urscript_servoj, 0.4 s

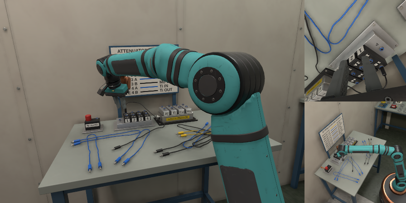R joints -22 12 79 -19 78 64, 794 222 154, 29 -22 -93, 63 77 2, 24. Camera -80 308 380, 93 -27 -24, -29 -96 -4
servoj([-0.3848, 0.2075, 1.3835, -0.3261, 1.3553, 1.1151])
rq_move(200)

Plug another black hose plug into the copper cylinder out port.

servoj([-0.2902, 0.1729, 1.4307, 0.1982, 1.5630, 1.4093])
